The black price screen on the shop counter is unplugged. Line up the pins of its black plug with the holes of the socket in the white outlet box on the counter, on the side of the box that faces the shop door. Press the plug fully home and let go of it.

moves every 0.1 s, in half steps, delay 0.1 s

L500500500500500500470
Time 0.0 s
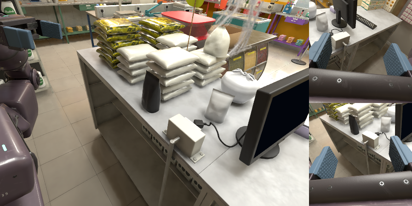C538 R517540248507508599600496494094e539608158 L436536354599507485486492401094e364600407

L511508506501500501500
L531522515501500504500
L558540530501500507500
L581554543502498511500
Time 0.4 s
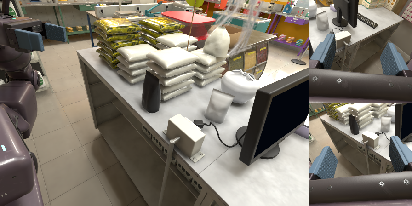C538 R517540248507508599600496494094e539607158 L440538356598509485486492401074e364601407

L593562547502498514500
L594566549502498514500
L594566549504498513500
L594566549504498513500
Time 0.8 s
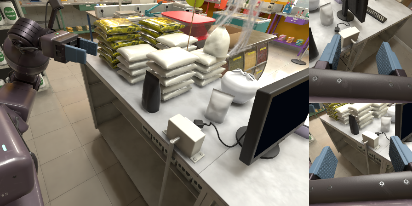C538 R517540248507508599600496493094e539607158 L459551365597519486488492401064e364604407

L595564543504498516500
L591560539502498517500
L587556534504496519500e531448512
L582552530505496520500e559470519
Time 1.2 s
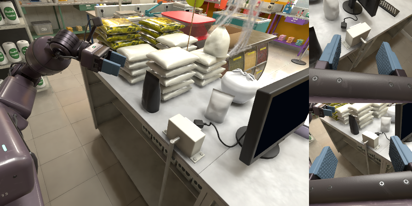C538 R517540248507508599600496493094e539607158 L478564374595530487489493401064e365597408

L583548524505496520500e592506526
L588550519505496526500e615518527
L597554516507496531500
L603554511509496536500
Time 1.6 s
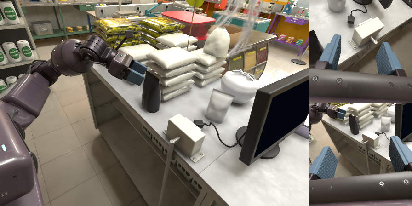C538 R517540248507508599600496493094e539608158 L496575379588546491493495400064e383596412

L606554502508496541500
L608554498510494546500
L609552494511494550500
L608550490512492551500
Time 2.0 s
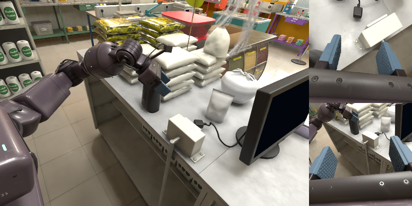C538 R517540248507508599600496493094e539607158 L518587379571571497496500400064e412594413

L605550487512492551500e646460454
L602556490511494550500e635460443
L601560494510494548500
L591570498510494543500
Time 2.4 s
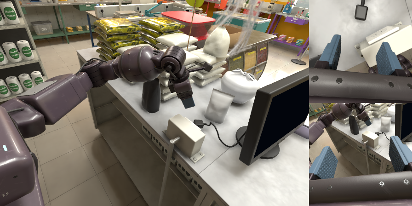C538 R517540248507508599600496493094e539607158 L540598377540591506499507400064e442587404

L581584501510494537500
L562580508507496529500
L541560509505498517500
L518532505503498509500
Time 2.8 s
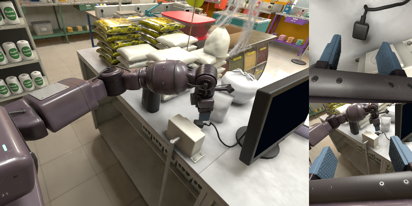C538 R518540248507508599600496493094e539607158 L555614378516598512499513401064e463587390

L507512502
hold
hold
L500504500500500500490
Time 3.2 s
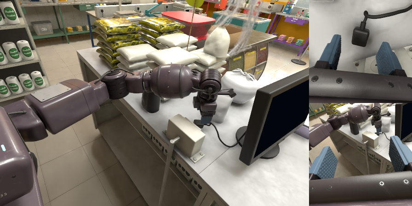C538 R517540248507508599600496493094e539607158 L557617378514598513500513401064e467588387

L501522501
L504544502500502500500
L504560504
L504560507
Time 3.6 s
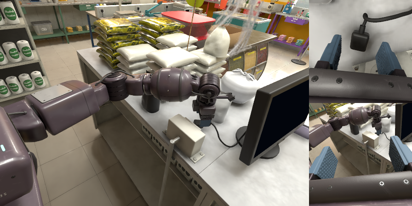C538 R517540248507508599600496494094e539607158 L558623378514598513499513401056e467590387

L503546506
L503530503
L501514501
hold
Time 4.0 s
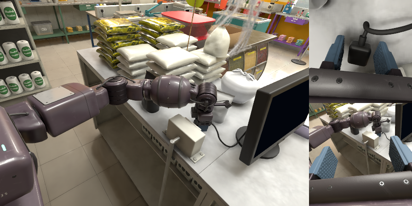C538 R517540248507508599600496494094e539607158 L558632379514598513499513401054e466595387

hold
hold
L500500500500500500460
L500500500500500500460
L500500500500500500460
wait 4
L500500500500500500460
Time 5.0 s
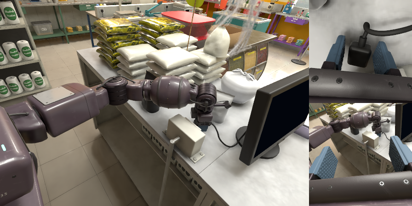C538 R517540248507508599600496494094e539607158 L558632379514598513499513401044e466595387

L500500500500500500462
hold
L500486500499496501500
L499462499494490505500
L497424497487484512500
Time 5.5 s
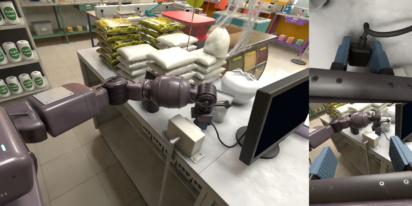C538 R517540248507508599600496494094e539608158 L558631379514598513500513401036e466595387

L495392494481476521500
L488386490479468528500
L481408480478462532500e537430449
L473444474477460537500e529442454
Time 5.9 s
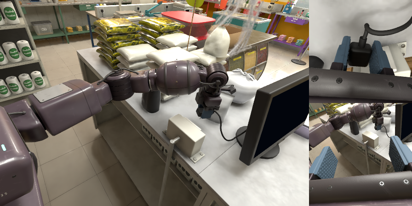C538 R517540248507508599600496494094e539607158 L557612378499600502515502401036e472583380

L467474468480460540500e521460461
L465496462482460539500e514476474
L463506458483462538500e506476483
L467508465485466533500e502472487
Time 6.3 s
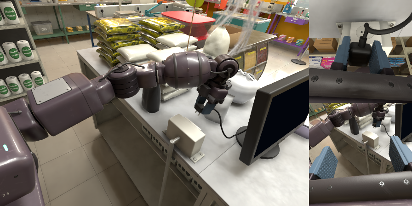C538 R518540248507508599600496494094e539607158 L551605371473595484543497410036e477575372

L475508474488474528500e502478490
L486504485491484517500e502486496
L493502493496492507500e501494499
Le500498500
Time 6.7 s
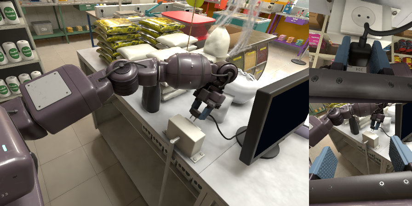C538 R518540248507508599600496494094e539608158 L545607365460586469560500420036e477570370

L499498499500500500500
hold
hold
hold
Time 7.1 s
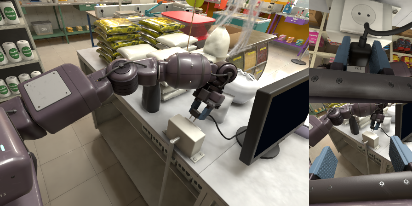C538 R517540248507508599600496494094e539608158 L545606365459586469561500421036e477570370

hold
L499498499
hold
hold
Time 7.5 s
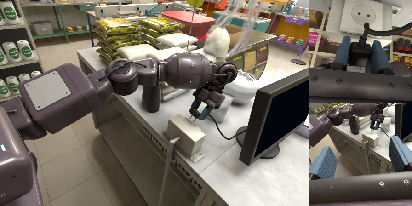C538 R517540248507508599600496494094e539607158 L545606365459586469561500421036e477570370

hold
L497504497500500500509
L495512494
L496516496
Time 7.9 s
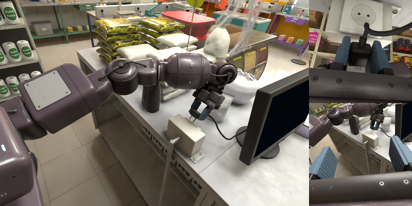C538 R517540248507508599600496494094e539607158 L545607365459586469561500421036e477570371

L499518499501500499500
L504516502509500489500
L508514506516500479500
L510512510521500472509
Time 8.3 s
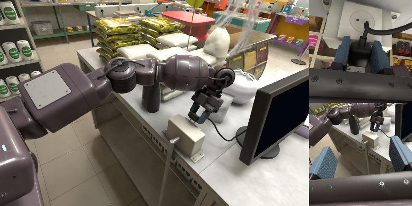C538 R518540248507508599600496494094e539608158 L545610365463589472561500421036e475570373

L510518510522500471500
L512516510522500471500
L511514509521500472500
L510510507521500472500
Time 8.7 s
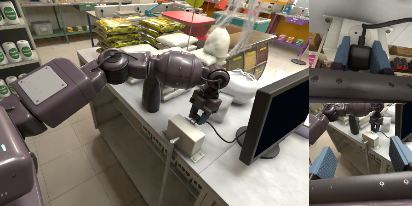C538 R517540248507508599600496494094e539608158 L547613366482597486561500421036e469565379

L508512506522500471500
L507510507522500471500
L505506506521500472500
L504502504518500478500
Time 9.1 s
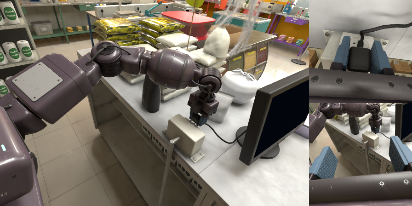C538 R517540248507508599600496494094e539608158 L548615368502600501561500421036e463561384

L504502504515500484500
L503504503507500490500
hold
hold
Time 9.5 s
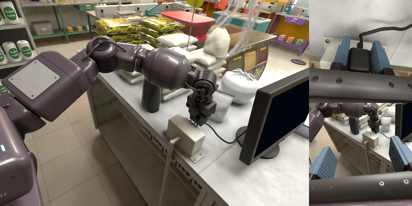C538 R517540248507508599600496494094e539608158 L549615368513599509561499421036e460558386

hold
L500502500500500500490
L501500501
L505496506494500508500
L511494509488500517500
L517504512484500523500
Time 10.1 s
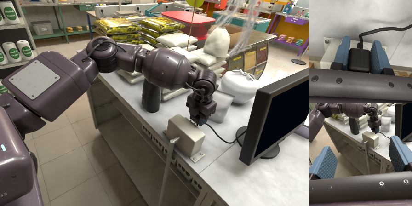C538 R517540248507508599600496494094e539608158 L549615369511599508561499421036e460559385

L517520512482500525500
L510542507482500522500
L500558503485500519500
L496558498490500512500
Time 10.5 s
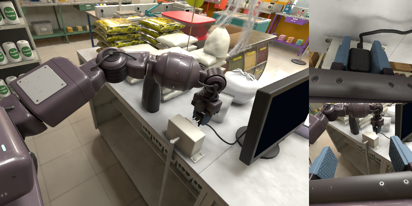C538 R517540248507508599600496494094e539607158 L553619371495600495561499421036e468566380

L496548496497500506500
L496532496
L496518498
L496508498
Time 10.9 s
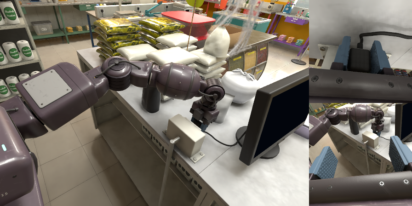C538 R517540248507508599600496494094e539607158 L552629370489599491561500420036e470573380

L494504497
L493500496
L492498494499500501500
L490500493
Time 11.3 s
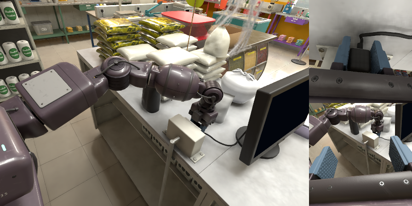C538 R517540248507508599600496494094e539607158 L551630370489599491561500421036e470573381

L489500494497500503500
L490500493
L492500494
hold
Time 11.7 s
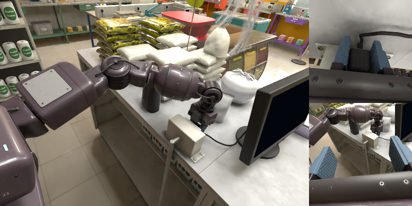C538 R518540248507508599600496494094e539608158 L550630369488599490561499421036e469572382

hold
L485500490
L478500482
L471498478
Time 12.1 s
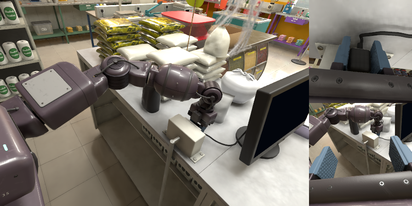C538 R518540248507508599600496494094e539607158 L549630368488599490561499421036e468572382

L468498475e483482514
L463498472
L460498469
hold
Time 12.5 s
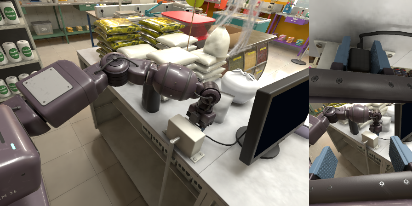C538 R519541249507508599600497494094e539607158 L548630367488599490562499421036e467570384

hold
hold
L481498485
L490498493
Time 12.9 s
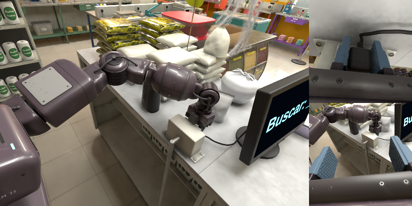C538 R519541249507508599600497494094e539607158 L547630366488599490561499421036e466570384

L494498497
L500498500
hold
L501498501
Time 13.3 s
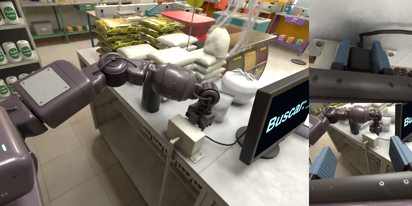C538 R517540248507508599600496494094e539607158 L547630366488599490561499421036e467571383

hold
hold
L501498501500502500519
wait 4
L500498500
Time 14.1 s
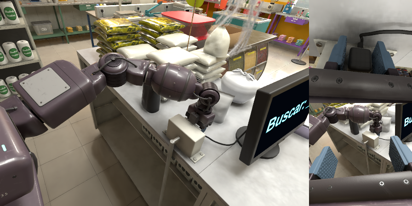C538 R517540248507508599600496494094e539608158 L547630367488599490561500421054e467571383

L500494500
L501476501502502496500
L503452503505506487500
L503420503508510479500
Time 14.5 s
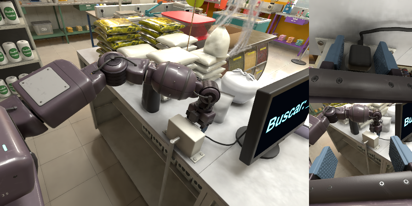C538 R518540248507508599600496494094e539608158 L547627367490599491560499420055e467570383

L498398504512514472500
L493388510515516467500
L483388514516518461500
L475390518516520458500
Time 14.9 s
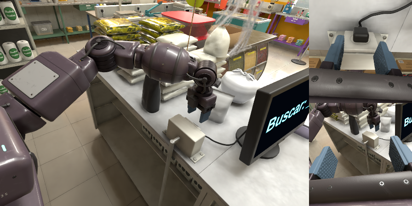C538 R517540248507508599600496494094e539608158 L547606368511599500550495414055e458558387

L474396519517520460500
L480418513514516468500e434462520
L486446508509510478500
L494474505503506489500
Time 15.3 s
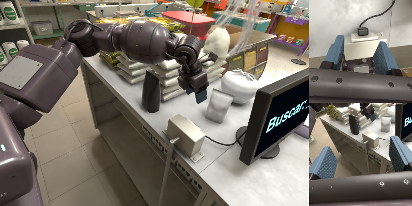C538 R517540248507508599600496494094e539608158 L542587372537592507537492407055e443548393

hold
L500498500500500500500
L500500497
hold
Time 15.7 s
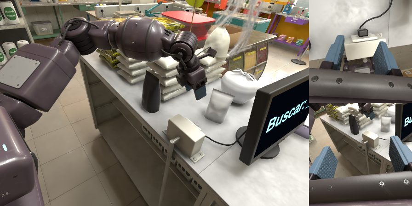C538 R517540248507508599600496494094e539608158 L541585372540591508536492407055e439547394

hold
hold
L501500501
L501502501
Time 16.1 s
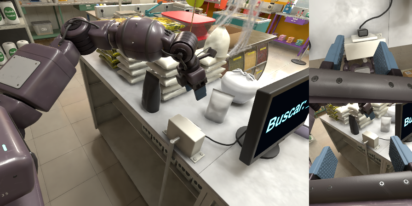C538 R517540248507508599600496494094e539607158 L541585372540591508536492407055e439547394

L501502501
hold
hold
hold
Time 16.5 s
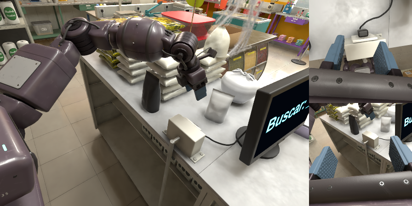C538 R517540248507508599600496494094e539608158 L542585372540591508536492407055e440547394

hold
hold
hold
hold
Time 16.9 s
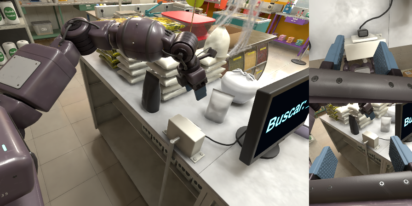C538 R517540248507508599600496494094e539607158 L542585372540591508536492407055e440547394

hold
hold
hold
hold
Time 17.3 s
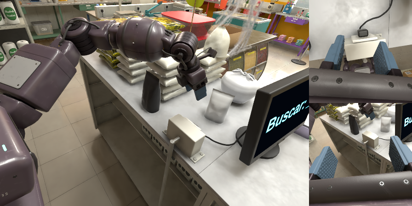C538 R517540248507508599600496494094e539608158 L542585372540591508536492407055e440547394

done
